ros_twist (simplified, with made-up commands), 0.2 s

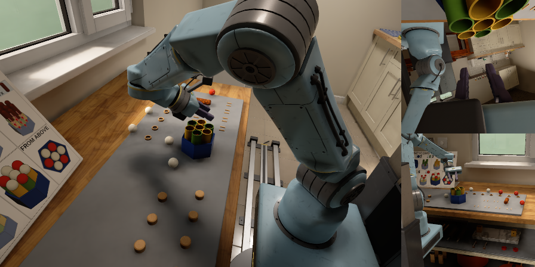R 375 -93 162, -72 -41 -55, 46 -88 5, 30. Base. Camera 291 450 495, 15 -80 -59, -97 -24 8

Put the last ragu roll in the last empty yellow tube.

twist: {linear: {x: 0.015, y: -0.067, z: 0.109}, angular: {x: 0.19, y: -0.64, z: -0.19}}
gripper: {position: 0.030}
cmd_vel: {linear: {x: 0.000, y: 0.000}, angular: {z: 0.00}}
